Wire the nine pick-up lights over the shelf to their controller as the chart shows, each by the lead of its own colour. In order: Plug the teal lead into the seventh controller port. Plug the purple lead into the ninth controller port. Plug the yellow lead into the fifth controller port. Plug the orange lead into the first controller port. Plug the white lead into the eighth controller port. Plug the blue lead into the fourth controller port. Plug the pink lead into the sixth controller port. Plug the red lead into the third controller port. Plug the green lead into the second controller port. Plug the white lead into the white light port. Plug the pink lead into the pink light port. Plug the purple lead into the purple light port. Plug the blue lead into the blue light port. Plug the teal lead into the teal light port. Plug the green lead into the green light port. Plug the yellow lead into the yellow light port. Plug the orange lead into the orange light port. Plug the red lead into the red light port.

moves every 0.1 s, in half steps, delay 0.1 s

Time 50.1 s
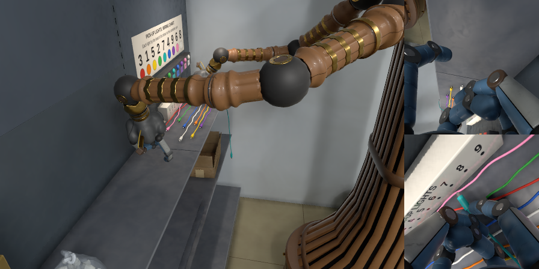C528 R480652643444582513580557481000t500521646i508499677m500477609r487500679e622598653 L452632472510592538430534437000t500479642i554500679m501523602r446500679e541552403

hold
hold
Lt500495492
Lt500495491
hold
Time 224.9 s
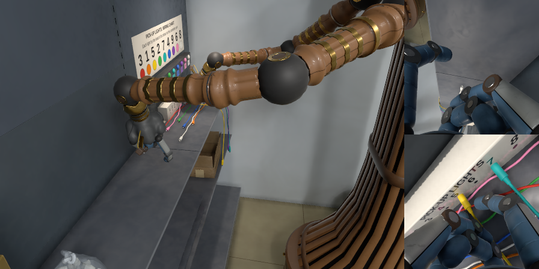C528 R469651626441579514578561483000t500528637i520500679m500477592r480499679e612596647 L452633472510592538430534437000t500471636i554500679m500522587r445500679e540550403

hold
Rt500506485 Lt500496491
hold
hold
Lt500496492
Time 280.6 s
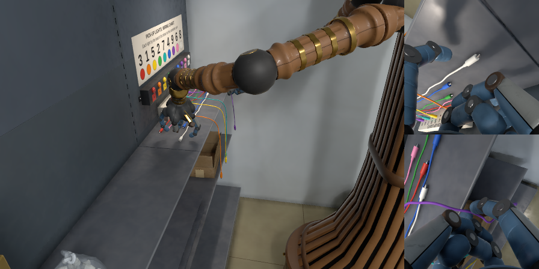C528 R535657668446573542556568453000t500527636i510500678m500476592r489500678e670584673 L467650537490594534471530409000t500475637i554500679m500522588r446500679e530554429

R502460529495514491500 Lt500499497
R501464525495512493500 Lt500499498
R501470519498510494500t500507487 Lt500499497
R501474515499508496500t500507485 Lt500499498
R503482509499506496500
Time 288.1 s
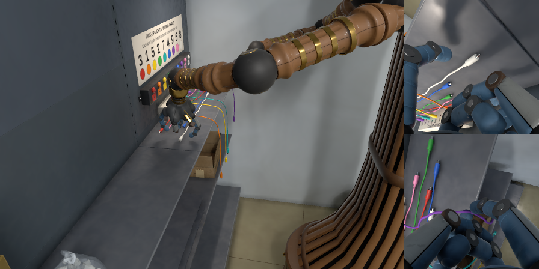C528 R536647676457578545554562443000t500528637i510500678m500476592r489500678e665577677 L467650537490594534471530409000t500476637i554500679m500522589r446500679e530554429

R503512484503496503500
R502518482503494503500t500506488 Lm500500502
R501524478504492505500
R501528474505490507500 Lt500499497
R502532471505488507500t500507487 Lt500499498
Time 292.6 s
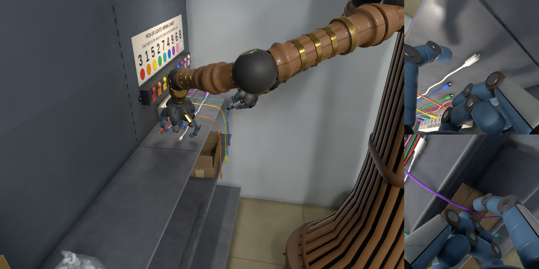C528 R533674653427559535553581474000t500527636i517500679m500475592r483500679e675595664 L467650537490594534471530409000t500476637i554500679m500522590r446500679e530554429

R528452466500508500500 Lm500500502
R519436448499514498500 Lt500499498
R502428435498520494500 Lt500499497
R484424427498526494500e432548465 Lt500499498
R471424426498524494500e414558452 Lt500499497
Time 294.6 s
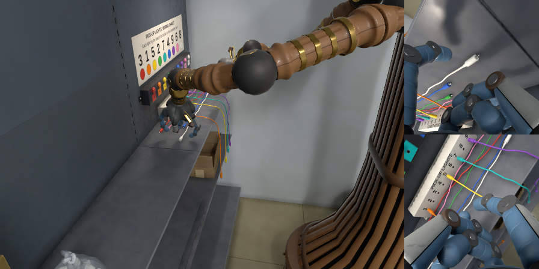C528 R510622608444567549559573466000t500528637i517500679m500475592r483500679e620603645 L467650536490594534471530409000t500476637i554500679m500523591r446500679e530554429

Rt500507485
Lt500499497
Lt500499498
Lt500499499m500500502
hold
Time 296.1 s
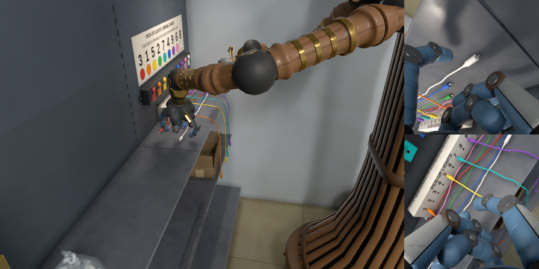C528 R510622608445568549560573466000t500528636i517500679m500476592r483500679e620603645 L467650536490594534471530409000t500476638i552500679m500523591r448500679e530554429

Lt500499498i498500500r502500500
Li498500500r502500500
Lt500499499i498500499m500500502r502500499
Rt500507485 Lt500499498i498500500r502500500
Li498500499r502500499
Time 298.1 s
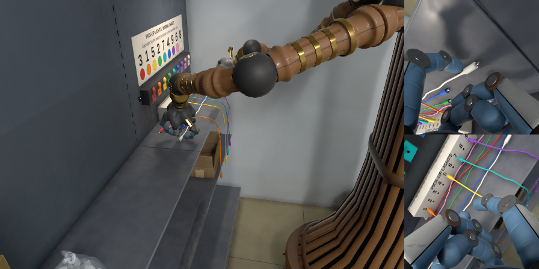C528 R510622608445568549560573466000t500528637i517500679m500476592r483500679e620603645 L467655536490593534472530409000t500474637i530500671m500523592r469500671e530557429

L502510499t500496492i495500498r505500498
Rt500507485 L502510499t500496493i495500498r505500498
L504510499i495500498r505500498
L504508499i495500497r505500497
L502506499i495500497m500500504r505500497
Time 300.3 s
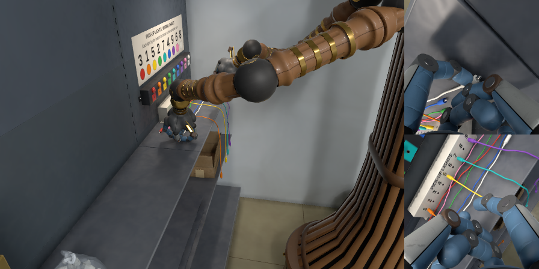C528 R510622608445568549560573466000t500528637i517500679m500475592r483500679e620603645 L467660536489593534472530409000t500474638i512501659m500522594r486500661e531560431

L502472493500502500500e497486497
L499464485500506500500e498482490
L497470475503514501500e500488487
R502498495t500507486 L496482465503524501500
R498500477498494501500 L494492460502530499500
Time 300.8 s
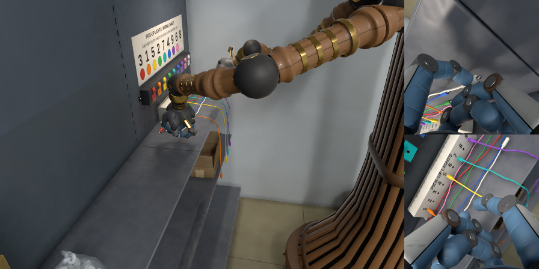C528 R510622608445568549560573466000t500527636i517500679m500475592r483500679e620603645 L467654533491593535467530411000t500474638i512501659m500522594r486500661e531556427

R492502454499486503500 L494498462502532499500
R486504433499480503500 L493500464503532501500
R482504417497476503500e477504479 L494500466503530501500
R482504411495474504500 L495498470502530499500
R481504407495474504500 L497498474502532499500
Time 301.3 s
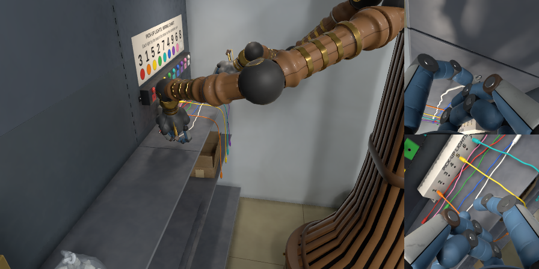C528 R506623594437567539563573474000t500528636i517500679m500475592r483500679e616604642 L464653523501592538442532425000t500474638i512501659m500522594r486500661e533559422

R480504405495472504500 L497498475501532502500e494504519
R480504405495472504500 L496498478501532502500e493500522
R480502405495472504500t500507486 L496498478503532501500e494504524
R480504405496472506500 L498498477503530501500
R480506405496472506500 L496496478500530500500
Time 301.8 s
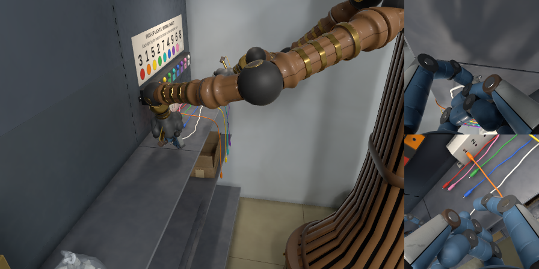C528 R499625566428567520566575488000t500528636i517500679m500475592r483500679e607603636 L463653516513592538422533447000t500474638i512501660m500522594r486500661e533560425

R478510406495470504500t500507485 L497498480500532500500
R476518411495472504500 L497498480501532502500
R475528415494472507500e481504473 L499498479501530502500
R474538418496474508500 L499498481502528499500
R474546422496476508500 L499498481500526500500
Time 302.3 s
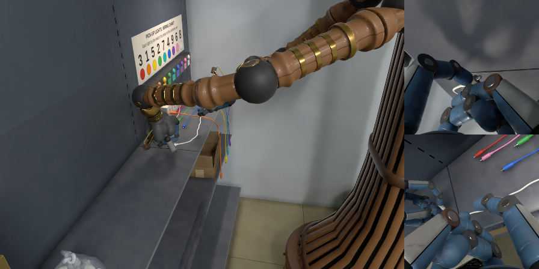C528 R491630540423564499564577502000t500528636i517500679m500475592r483500679e599602628 L462653509523591534409533474000t500474638i512501660m500522594r486500661e531561430

R472552425496476508500t500507486 L499498485501522502500
R471554427496476508500 L502496493501516502500e488494532
R474550435498478507500 L503496497
R479544444498480505500 L502496499498502501500
R484532457498484505500
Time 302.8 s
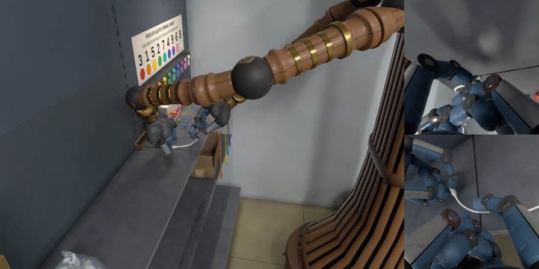C528 R482644518422559482558580514000t500528637i517500679m500475592r483500679e593602619 L461653506528591531406533490000t500474638i512501660m500522594r486500661e530560435

R488520473498490505500
R495510487
R500502500498498501500
R503498503t500507485
Rt500507486
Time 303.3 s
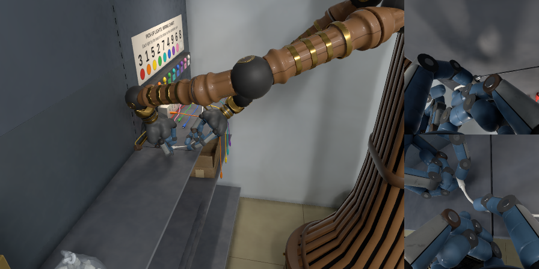C528 R479650510422557475554582518000t500528636i517500679m500476592r483500679e591602615 L461653505528591530406533490000t500474638i512501660m500522594r486500661e530559435

hold
hold
R501498504
R502498506t500507485 L505498502
R504498505
hold
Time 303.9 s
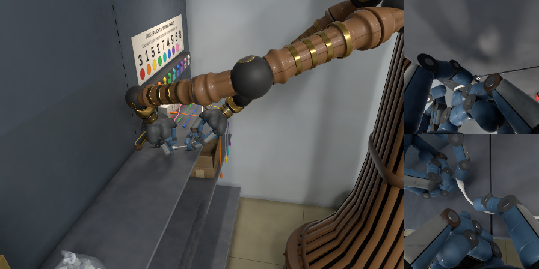C528 R479650511422557474554582518000t500528637i517500679m500475592r483500679e591602616 L461653506528591530406533490000t500474638i512501660m500522593r486500661e530559435

hold
hold
R493494498504504492500t500507486
R482488496505508483500t500507487
R471484491506510476500t500507486
R468484488507512474500
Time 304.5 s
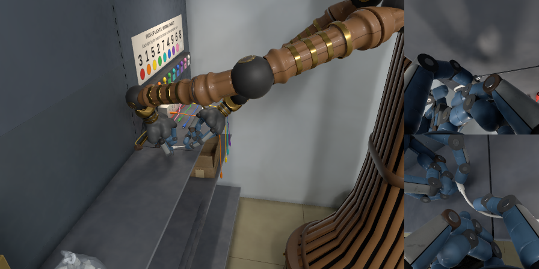C528 R477649510425562478560578518000t500528637i517500679m500476592r483500679e587599613 L461653506528591530406533490000t500474638i512501660m500522594r486500661e530559435

R468488488507510474500t500506485
R469496490506508476500
R474506493503506486500
R482514496
R492510501
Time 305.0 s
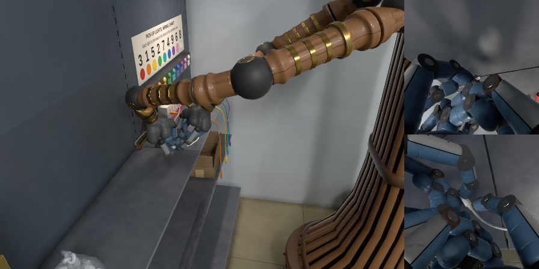C528 R467649507438578487576563515000t500527636i517500679m500475591r483500679e573587601 L461653505528591530406533490000t500474638i512501660m500522594r486500661e530559435

R501502504500500500500
Rt500507486
hold
hold
hold
hold
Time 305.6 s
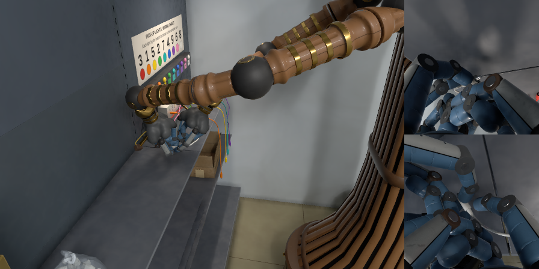C528 R466650507439578488576563515000t500528636i517500679m500475592r483500679e572587600 L461653506528591530406533490000t500474638i512501660m500522593r486500661e530559435

R504498499
hold
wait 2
Rt500507486i491500497r510500496
hold
Ri491500497r510500496
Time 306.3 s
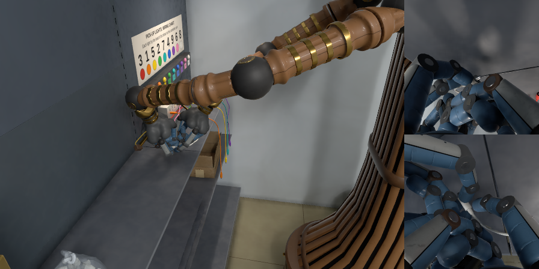C528 R466650507439578487576563515000t500528636i513500678m500475592r488501678e572587599 L461653505528591531406533490000t500474638i512501660m500522593r486500661e530560435

Ri490500496r510499496
Ri490500496
Rt500507485i489500495r511498495
Rt500507487i487500493r513498493
Rt500506488i485500491r515498491
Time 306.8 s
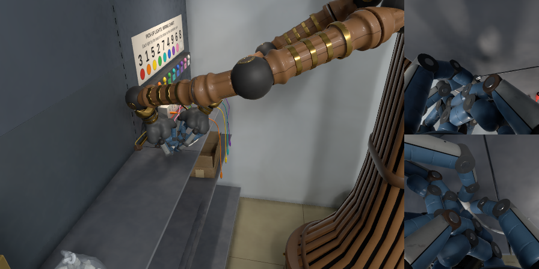C528 R466650507439578487576563515000t500528637i510500678m500476593r489500678e572587599 L461653506528591531406533490000t500474638i512501659m500522594r486501661e530560435

hold
hold
hold
hold
Lt500495494i504500503r496500503
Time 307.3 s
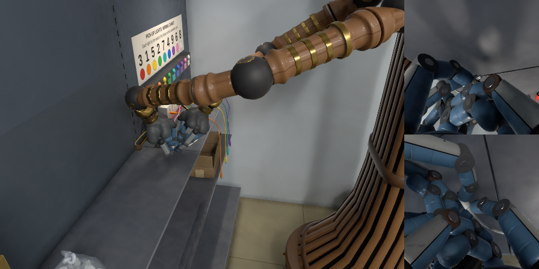C528 R466650507439578487576563515000t500527637i510499678m500476592r489500678e572587599 L461653505529591531406533490000t500474638i512501659m500522594r486501661e530559435

Li502500500r498500500
Li502499500
L505496502500500500500i504499503r496500503
Li504499503r496499503
L504498501i504500503r496499503
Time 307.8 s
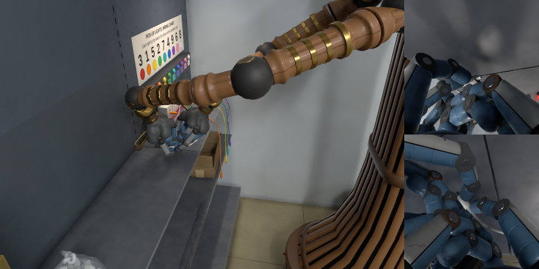C528 R466650507438578487576563515000t500528637i510499678m500475592r490499678e572587600 L461653506529591531406533491000t500473639i517500662m500522593r482500664e530560435

Li504500503m500499505r496500503
Li504500503r495500503
Li504500503r495500503
Li505500503r495500503
Li505500503r495500503
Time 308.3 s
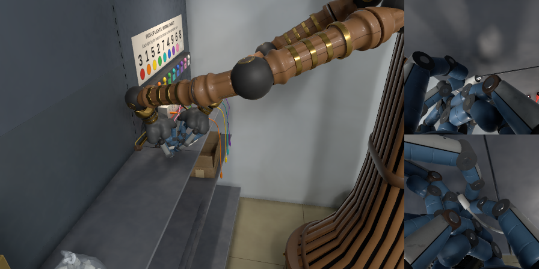C528 R466650507438578487576563515000t500528637i510499678m500476593r490499678e572587599 L461653505529591531406533491000t500473639i522500666m500521594r476500667e530560435

Li505500503r495500503
R503494503 L503494501i505500502r495500502
R512476504 L498478494i505500502r495500502
R523454504501500502500 L493460486498496501500i505500502r495500502
R529432504498502505500 L488448468498490501500i505500502m500499504r495500502
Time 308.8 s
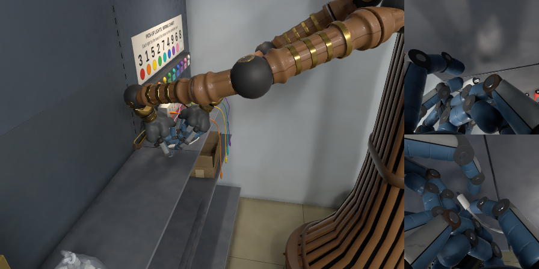C528 R468647507438578487576563515000t500527637i510499678m500476593r490499678e572587600 L460650504529591531406533490000t500473639i529500670m500521593r469500671e530559435

R532416501496502508500 L488444455500482500500i505500502r495500502
R533406497496502512500 L489454447499474498500t500496492i505500502r495500502e507478461
R532404495495502515500 L494470443497470499500t500496491i505500502m500500505r495500502e511482455
R528404496495502515500 L496478444497468499500i505500502m500500505r495500502e515490454
R528402496495502515500 L495478444499468498500t500496491i505500502m500500505r495500502e516494458
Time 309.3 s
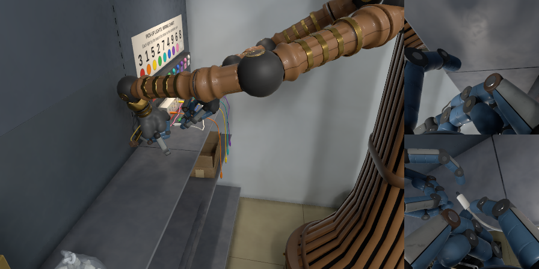C528 R476623506430570485569571511000t500528637i510499678m500475592r490499678e573584608 L456639491521591535411533469000t500473638i537500673m500520590r461500674e532552421

R528400496495504515500 L495480446499468498500t500496491i505500502r495500502e517492460
R528400496495504515500 L497480446497468499500t500496493i505500502r495500502e516496462
R528400496495502515500 L499480451497472499500t500496492i505500501r495500501e514498469
R530400495493502515500 L498482458497476499500t500496491i505500501r495500501e513494476
R530400495493504515500 L497486469499480498500i505500502r495500502e508494486
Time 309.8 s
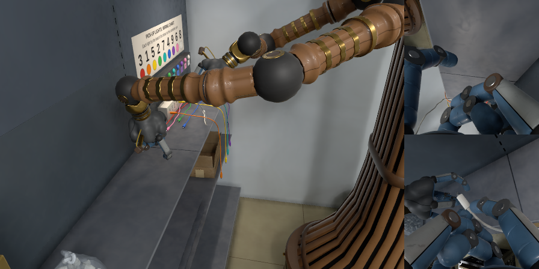C528 R483595505421559483559581506000t500527637i510499678m500476593r490499678e572580612 L454634476512592538424533444000t500473637i544500676m500520590r454500677e538550406

R528402496495504515500 L501490478499486498500t500496492i505500501m500500504r495500501
R528400496495504517500e485478495 L502494489t500496491i505500501r495500501
R528402496495502517500e486480490 Lt500496492i505500501m500500504r495500500
R528402496495502515500e483474489 Li504500501
R530402495493504515500 Lt500496491r498500500
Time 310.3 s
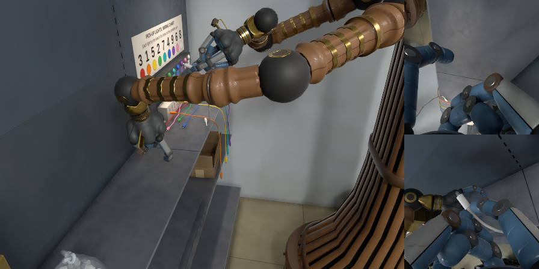C528 R490568503413546483546589500000t500527637i510499678m500476593r490499678e568574611 L453633472510592538430534437000t500473637i552500678m500520590r446500678e540548402

R530402495494504517500 Li502500501
R530402495495502517500 Lt500496493i502500501r500500501
R530402493495502515500 Lt500496492
R530404493493504515500
R528408496493504515500 Lt500496492
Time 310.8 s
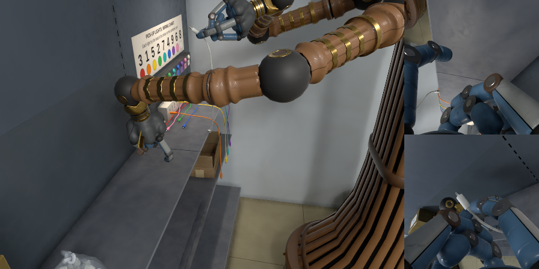C528 R498538501406530483531595493000t500527637i510499678m500476593r490499678e562561606 L453633472510592538430534437000t500473637i554500679m500520590r445500679e540548402

R526414497495502515500 Lt500496491
R523428498496502512500
R517448500496502508500 Lt500496492
R510476505 Lm500500504
R506502511500500500500 Lm500500504
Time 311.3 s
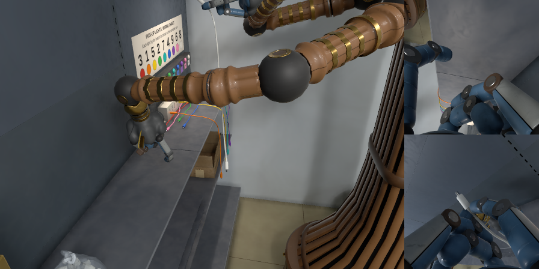C528 R503521500404521483523597489000t500528637i510499678m500475592r490499678e558553603 L453633472510592538430534437000t500473637i554500679m500520590r445500679e540548402

R504516516501500497500
R505522519501500497500 Lt500496491
R506528523501500496500
R505532526502500493500 Lt500496492
R507538530504500492500
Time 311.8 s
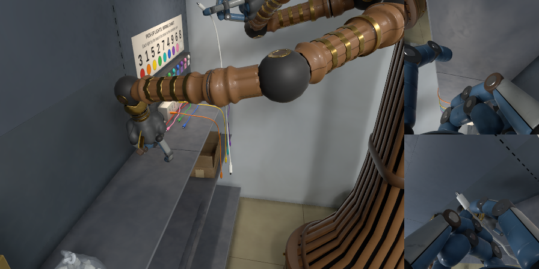C528 R503528504404525483526596490000t500527637i510499678m500476593r490499678e560557607 L453633472510592538430534437000t500473637i554500679m500520589r445500679e540548402

R507544536501500491500
R507548542501500491500
R508554546502500489500 Lt500496491
R510560552504500488500
R511564558503502486500 Lt500496492
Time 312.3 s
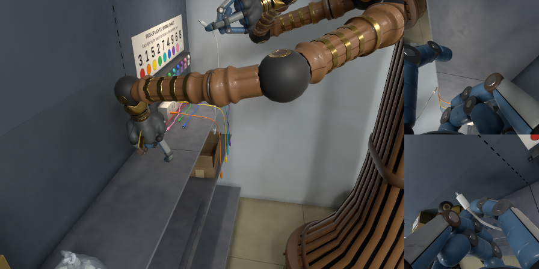C528 R505542515407533484535593492000t500527637i510499678m500476593r490499678e567565617 L453633472510592538430534437000t500473637i554500679m500520589r445500679e540548402

R513568564503502486500e548550550
R512570568503502486500
R513570572503502484500
R515566575503504484500 Lt500496491
R516562577503504486500
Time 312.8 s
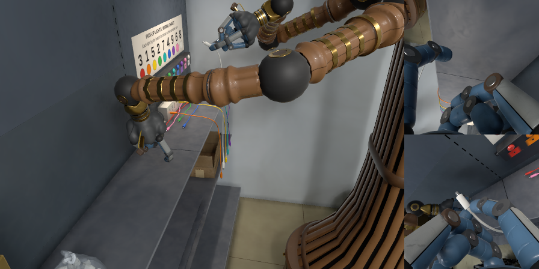C528 R508564536413547487548587494000t500527637i510499678m500475592r490499678e584580635 L453633472510592538430534437000t500473637i554500679m500520589r445500679e540548402

R518560579503504486500 Lt500496492
R519556582503506484500
R519554582503506484500
R521550586502506487500
R522546588502506487500e573522543 Lt500496491
